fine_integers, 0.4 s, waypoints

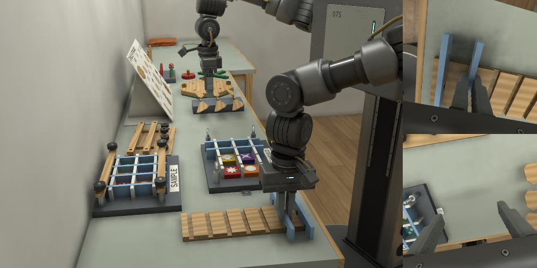R 441 -310 923, 0 0 -100, -34 -94 0, 85. L 530 262 796, 0 0 -100, 94 -33 0, 7. Base. Camera 982 857 1304, -37 -85 -39, -91 41 -4
44056,-30951,92295,-30944,5387,-14,8454,53038,26199,79617,-25590,-18192,-6,685,0,0,0

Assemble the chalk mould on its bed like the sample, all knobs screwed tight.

44051,-30958,92295,-30944,5379,-41,8453,52914,24564,87319,-26221,-17300,-15,0,3,0,0
